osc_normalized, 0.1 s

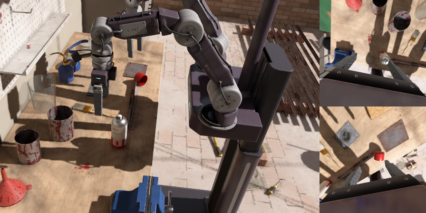R 427 -324 1087, -9 6 -99, -37 -93 -2, 84. L 480 244 1179, 0 0 -100, 0 -100 0, 110. Camera 304 1121 1846, -2 -80 -60, -99 -6 11

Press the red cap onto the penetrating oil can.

[-0.016, -0.060, -0.117, 0.007, 0.021, -0.076, -0.53, 0.001, 0.002, -0.004, 0.000, 0.000, 0.000, -1.00]
